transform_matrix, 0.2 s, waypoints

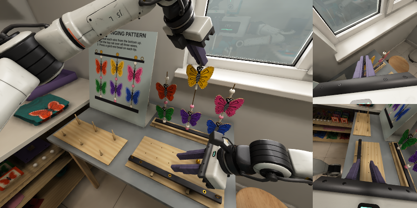R 401 11 817, 19 67 -72, 97 -26 1, 38. L 627 -12 1103, 55 -43 -71, -62 -79 -1, 8. Base. Camera 154 23 1252, 77 21 -60, 26 -96 0
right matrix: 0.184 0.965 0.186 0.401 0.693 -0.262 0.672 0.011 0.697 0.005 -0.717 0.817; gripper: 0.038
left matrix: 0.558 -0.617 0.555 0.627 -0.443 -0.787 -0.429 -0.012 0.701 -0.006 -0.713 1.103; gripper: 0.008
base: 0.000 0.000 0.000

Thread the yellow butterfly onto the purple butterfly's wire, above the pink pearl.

right matrix: 0.184 0.965 0.186 0.401 0.693 -0.262 0.672 0.010 0.697 0.005 -0.717 0.817
left matrix: 0.570 -0.608 0.554 0.627 -0.435 -0.794 -0.424 -0.012 0.698 0.001 -0.717 1.067; gripper: 0.000
